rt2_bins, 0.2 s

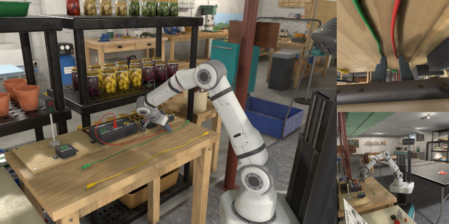R 394 -436 18, -48 -51 -71, 73 -68 -1, 22. Base. Camera 406 851 592, -1 -94 -35, -100 0 3

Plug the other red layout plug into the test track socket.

0 126 119 127 128 126 154 203 128 128 128
